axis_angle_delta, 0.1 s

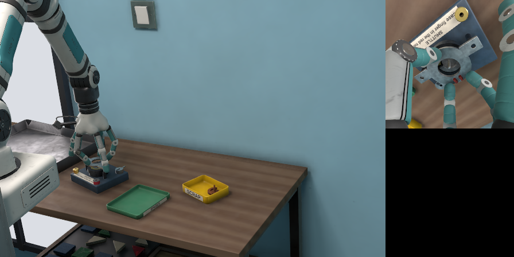R 570 60 79, 0 0 -100, 91 -41 0, 49, tips 0 -32 146, 90 -29 145, 19 26 147, -20 27 146, -89 -29 145. Camera -876 -909 852, 84 38 -38, 38 -92 -8

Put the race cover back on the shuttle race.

position: 0.0 0.0 -0.8; gripper: 3.5; thumb: 0.0 1.1 -0.5; index: 0.0 0.0 0.0; middle: -0.7 -0.9 -0.4; ring: 0.6 -0.9 -0.4; little: -0.1 0.0 0.0
